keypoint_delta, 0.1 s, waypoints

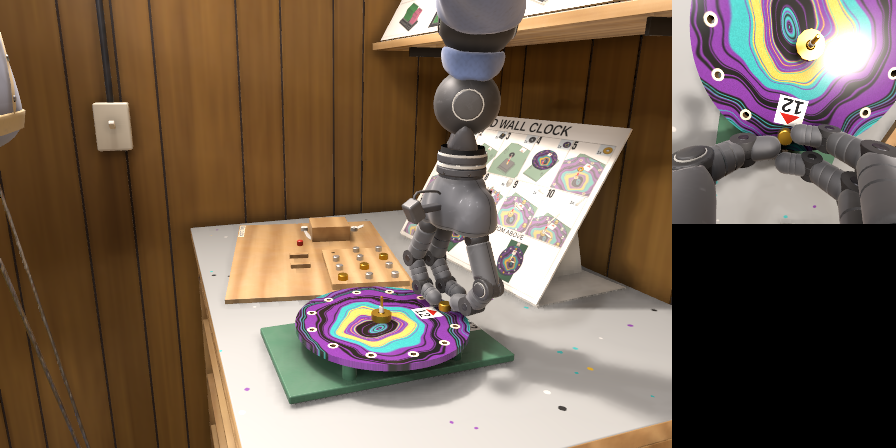R 152 290 642, -1 100 3, -48 -3 88, 2, tips 0 -15 159, 15 16 161, -15 2 156. Camera 337, 0 27 96, 100 0 0

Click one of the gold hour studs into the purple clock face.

R499504501496500502500500494t500499500i500499500m500500500
